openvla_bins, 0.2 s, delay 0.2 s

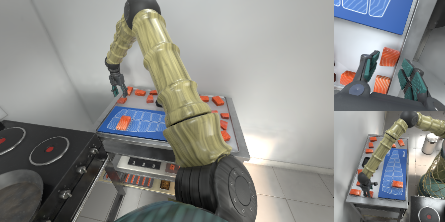R -332 -124 1002, 0 76 65, -98 -13 16, 60. Base. Head -59 40. Camera 625, 0 -76 -65

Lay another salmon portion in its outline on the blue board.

128 131 131 128 128 128 136 128 128 128 128 128
